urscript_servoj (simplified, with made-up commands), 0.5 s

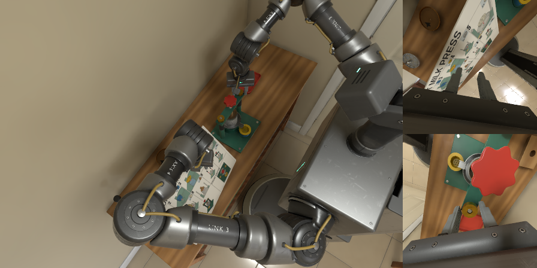R joints 115 22 -126 113 -58 11 -126, 485 -186 1061, 0 0 -100, 84 55 0, 40. L joints 119 30 -111 128 -70 16 -57, 425 201 1131, 0 0 -100, -89 -45 0, 35. Torso joints 839. Base. Camera 191 359 1993, 32 -28 -91, -82 -56 -11
right: servoj([2.0067, 0.3840, -2.1950, 1.9772, -1.0083, 0.2004, -2.1992])
right: rq_move(162)
left: servoj([2.0798, 0.5267, -1.9380, 2.2337, -1.2231, 0.2804, -0.9963])
left: rq_move(173)
set_torso([0.839])
set_base([0.000, 0.000, 0.0000])

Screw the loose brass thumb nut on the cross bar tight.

right: servoj([2.0189, 0.3802, -2.2127, 1.9807, -0.9887, 0.2039, -2.6540])
right: rq_move(203)
left: servoj([2.0813, 0.5258, -1.9370, 2.2329, -1.2236, 0.2828, -0.9961])
set_base([0.000, 0.000, -0.0001])
